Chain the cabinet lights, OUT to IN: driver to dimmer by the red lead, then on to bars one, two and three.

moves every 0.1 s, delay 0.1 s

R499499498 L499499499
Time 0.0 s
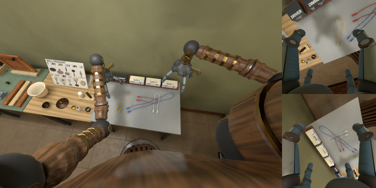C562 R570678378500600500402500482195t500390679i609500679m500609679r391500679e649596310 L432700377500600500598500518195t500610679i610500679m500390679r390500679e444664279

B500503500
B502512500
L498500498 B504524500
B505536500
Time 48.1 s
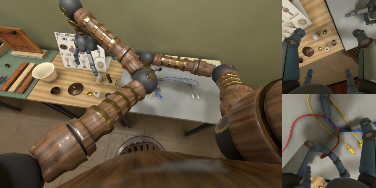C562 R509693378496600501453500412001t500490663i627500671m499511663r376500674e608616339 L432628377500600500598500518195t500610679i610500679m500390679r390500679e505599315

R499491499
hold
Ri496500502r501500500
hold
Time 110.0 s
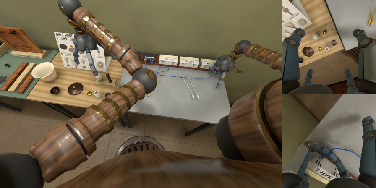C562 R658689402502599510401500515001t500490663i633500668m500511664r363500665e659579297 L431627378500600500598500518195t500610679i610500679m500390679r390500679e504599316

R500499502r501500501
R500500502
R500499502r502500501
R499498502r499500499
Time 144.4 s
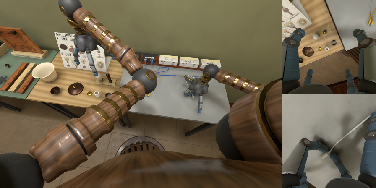C562 R602699354500600497599500511018t500481663i646499657m500519663r354500657e661600275 L431628378500600500598500518195t500610679i610500679m500390679r390500679e504599316

Rt500505500m500495500
Rt500505500
Rt500505500i500500501m500495500
Rt500505500m500495500
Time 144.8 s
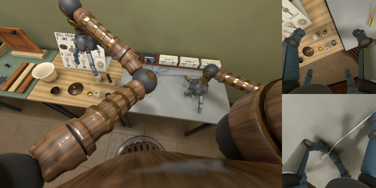C562 R602700354500600497599500511010t500485663i646500657m500515663r354500657e661600275 L431628378500600500598500518195t500610679i610500679m500390679r390500679e504599316

Rt500505500m500495500
Rt500501499m500498499
Rt500503498i497500502m500495497r503500503
Rt500505496i494500506m500492494r507500506
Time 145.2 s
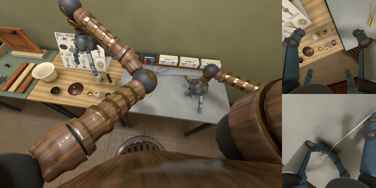C562 R602699354500600497599500511003t500489663i646500657m500512663r354500657e661600275 L431628378500600500598500518195t500610679i610500679m500390679r390500679e504599316

Ri490500509
Ri489500509m500492495r508500506
Rt500505497i492500507r508500506
Ri492500507r508500506
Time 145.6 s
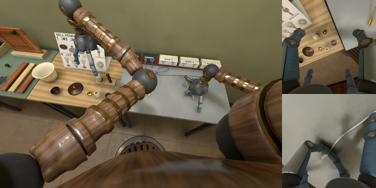C562 R602699354500600497599500511001t500490662i643500660m500510662r361500663e661600275 L431628378500600500598500518195t500610679i610500679m500390679r390500679e504599316

Ri491500507r508500505
Ri489500508r508500505
Ri490500507m500492494r508500505
Ri492500506r508500505
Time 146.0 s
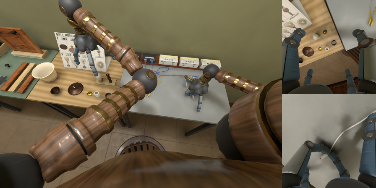C562 R602699354500600498599500511001t500490663i641500662m500510663r369500669e661600274 L431628378500600500598500518195t500610679i610500679m500390679r390500679e504599316

R499499498
R499496499i492500506r508500505
R499493499r508500505
R499489498i492500506r507500504
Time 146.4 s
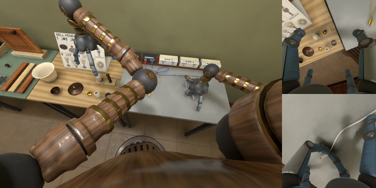C562 R602698354500600497599500511001t500490663i638500664m500510663r374500672e661599275 L431628378500600500598500518195t500610679i610500679m500390679r390500679e504599316

R499486498i492500505r504500502
R499484499i492500505
R499484500
R499487499i494500504r502500500
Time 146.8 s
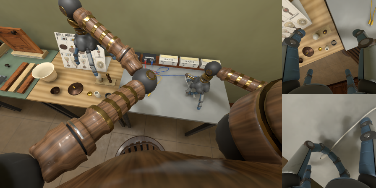C562 R602694354500600497599500511001t500490663i629500671m500510663r380500676e662597275 L431628378500600500598500518195t500610679i610500679m500390679r390500679e504599316

R499492499
R500496499i496500502r502500501
Ri500500499r502500501
hold
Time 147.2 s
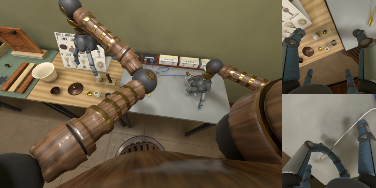C562 R602690354500600496599500511001t500490663i622500675m500510663r382500676e663596275 L431628378500600500598500518195t500610679i610500679m500390679r390500679e504599316

Ri498500500
Ri495500502
R499498499500499500500i493500503
R499494500500495500500t500504497m500493495e501492506
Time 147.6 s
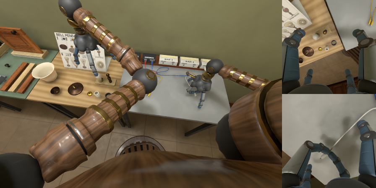C562 R602690354500600496599500511001t500490663i620500675m500510663r384500677e663595275 L431628378500600500598500518195t500610679i610500679m500390679r390500679e504599316

R500489502499490500500m500494496
R501484509498480500500i501500500r499500499
R502481516498470499500t500503498i503500499m500495497r498500499
R502482522498463499500i504500498r496500498e498471533
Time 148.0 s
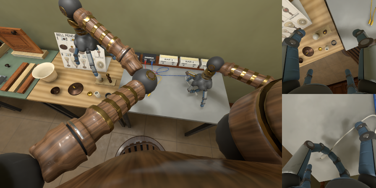C562 R603686356501600495596500528001t500490663i616500677m500510663r384500677e663590279 L431628378500600500598500518195t500610679i610500679m500390679r390500679e504599316

R503485525498458499500i504500498r495500498e495472535
R503489526498456498500i504500498r495500498e493475534
R504492525499456497500i504500498r496500498e492480530
R503494524499456497500i504500498r497500498e492483526
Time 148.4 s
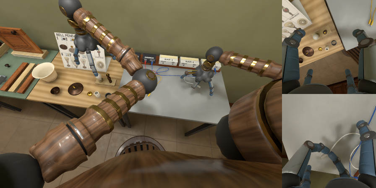C562 R604680366507600494562500578001t500490663i621500675m500511663r379500675e662578292 L431628378500600500598500518195t500610679i610500679m500390679r390500679e504599316

R503495523499456497500e492484523
R504496523500455497500r498500499e492482521
R503497523501455497500i502500499r498500499
R504497524501456497500
